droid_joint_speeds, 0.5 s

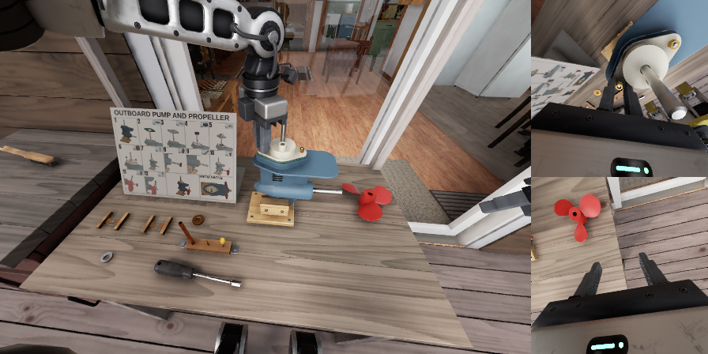R joints 136 103 -121 121 -98 88 19, 357 -439 232, 34 0 -94, 0 -100 0, 66. L joints 120 14 -117 83 -58 77 4, 474 47 266, 0 0 -100, -81 -59 0, 16. Torso joints 375. Base. Head 5 45. Camera 121 7 511, 71 6 -71, 9 -100 0

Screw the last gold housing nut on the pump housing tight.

[0.00, 0.00, 0.00, 0.00, 0.00, 0.00, 0.00, 0.40, -0.14, 0.06, 0.20, -0.02, -0.18, 0.13, -1.42, 1.00, -0.001, 0.000, 0.000, 0.000, 0.00, 0.00]
